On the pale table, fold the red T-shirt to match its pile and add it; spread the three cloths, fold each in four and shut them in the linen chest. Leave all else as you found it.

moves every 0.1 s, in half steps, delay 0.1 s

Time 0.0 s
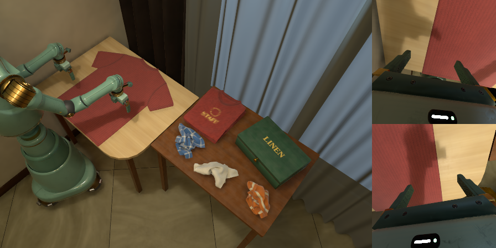C558 R410862515501600500578500438110e346827485 L315866580500600500578500438110e253831547

hold
B501498497
B504494489
B508489478
B512482467
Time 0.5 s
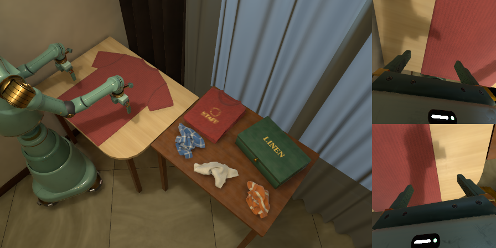C558 R413862510501600500576499435110e349827482 L321866578500600500576500435110e259831547

B515476457
B518472448
B520467440
B522462432
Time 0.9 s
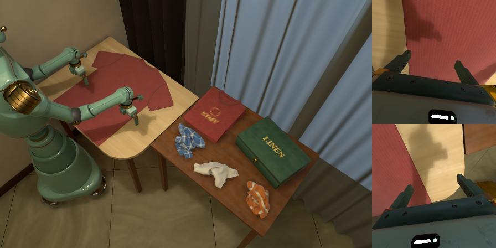C558 R429862486501600500566499425110e361827468 L348866568500600500565500424110e282831546

B524460427
B525458424
R498498500 B526456421
B526456421
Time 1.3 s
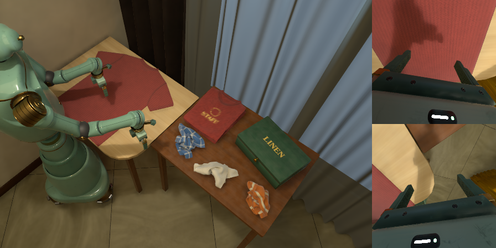C558 R446862446501600500547499412110e375827444 L385866544500600500547500412110e315831538

L498498498 B526457422
B525458424
B524460428
B522464436
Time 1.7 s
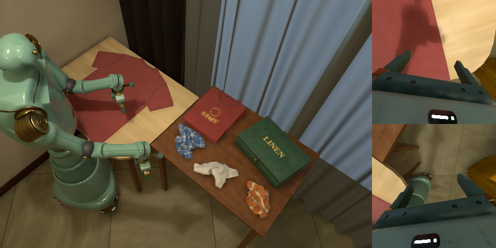C558 R453863404501600500526500403110e384827418 L416866512500600500525500403110e346831523

B520468442
B517474451
B514479460
B511484470
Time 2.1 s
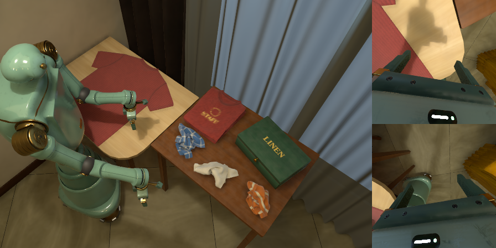C558 R452862374501600500511500401110e386827399 L432866488500600500510500401110e365831508

B506490482
B503495492
hold
hold
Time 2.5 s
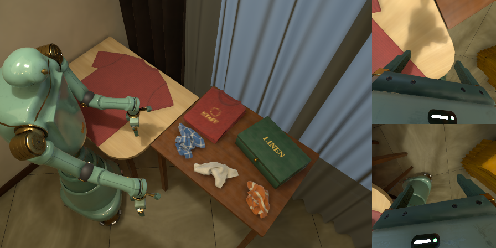C558 R451862368501600500507500400110e386827395 L435866482500600500507500400110e369831505

hold
hold
hold
hold
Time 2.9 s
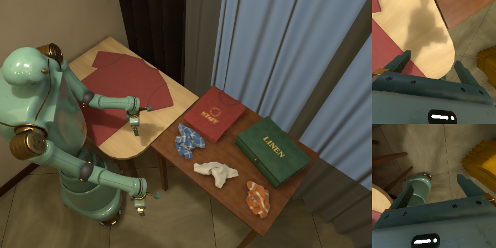C558 R451862368501600500507500400110e386827395 L435866482500600500507500400110e369831505

R491498516500496500497 L509498514500496498497
R482496533500490500490 L517498529502494496490
R471494555500484500500 L528498549502490494500
R463492572500480500492e457518522 L539498564502484494492
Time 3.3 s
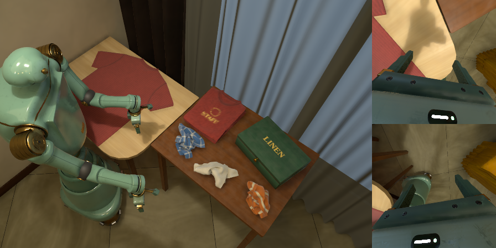C558 R449862373501600499512499401100e384828397 L437866486502600501510501401100e370831507

R460492580500478500500 L545496572502482492500
R461492576500478502500e459514516 L541498568504484492500
R476494547502486502500e473512475 L526498541
Re487508435 L509498514
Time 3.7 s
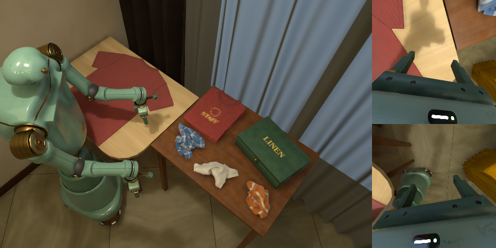C558 R441860389501600499528499404092e374832402 L446866501507600503522502402092e374829515

Re496502420
R500502498e501498426
Re501496434
Re501492442
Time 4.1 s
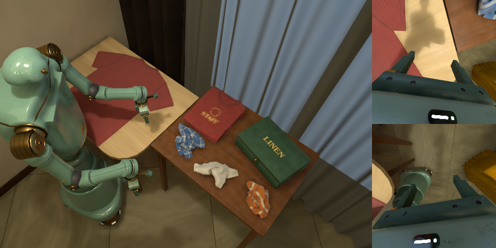C558 R440860390501600500528499404092e373832384 L447865501507600503522502402092e375829516

R500498498500500500500e503490446
Re504488448
R491498514502496500493e502488454 L509498514500496498493
R474494547502488500500e497494474 L526498543502490494500
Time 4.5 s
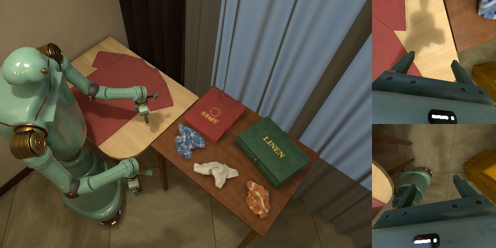C558 R440860390500600499529499404091e373830375 L447865501507600503522502402092e375829516

R461492574500480500493e494500494 L539498566502484492486
R458490582500476500500e496502504 L544498574502482492500
R458490582502476500493e502502508 L546496574504484492493
R460492580502478502500e507502512 L543496570504484492500
